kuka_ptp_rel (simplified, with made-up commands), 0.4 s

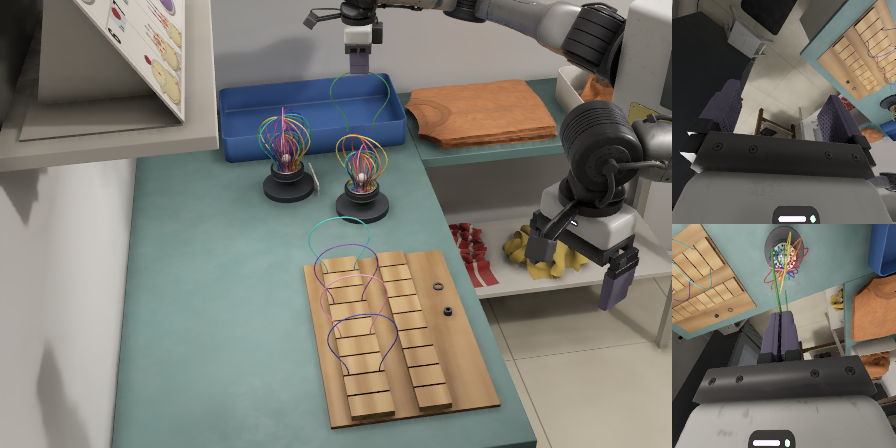R joints 127 102 -108 108 -92 109 -133, 314 -602 1182, 0 0 -100, -65 -76 0, 1. L joints 117 28 -104 67 112 -99 38, 620 213 1328, 0 0 -100, 0 -100 0, 94. Torso joints 428. Base. Camera 1278 665 1976, -46 -65 -60, -80 59 -3

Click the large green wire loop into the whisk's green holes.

R: PTP_REL {A1 -1.79, A2 0.92, A3 -1.44, A4 0.38, A5 -1.08, A6 -3.05, A7 -0.53}
R: GRIP(0.3)
